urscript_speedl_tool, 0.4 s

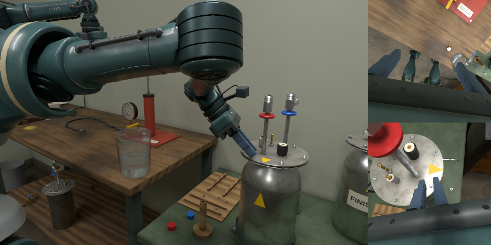R 171 248 575, 64 74 -21, -29 -2 -96, 15. L -347 56 962, 0 100 0, 95 0 -32, 110. Base. Camera 1231, 0 29 96, 100 0 0

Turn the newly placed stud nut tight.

speedl(in_tool([0.012, 0.005, 0.011, 0.31, 0.01, -0.32]), a=5) # right
rq_move(220) # right
speedl(in_tool([0.000, 0.000, 0.000, 0.00, 0.00, 0.00]), a=5) # left
rq_move(0) # left
set_base([0.000, 0.000, 0.000])
